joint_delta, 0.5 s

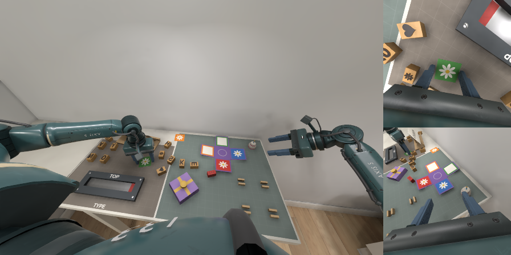R joints 43 37 -30 76 -85 80 -65, 552 -187 923, 13 78 -62, 99 -16 0, 70. L joints 62 72 -83 113 -106 75 -110, 378 338 832, 0 0 -100, -46 89 0, 58. Torso joints 396. Base. Camera 110 26 1333, 72 23 -65, 30 -95 0

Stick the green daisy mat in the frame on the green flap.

L512507510511513519500493 B500500500
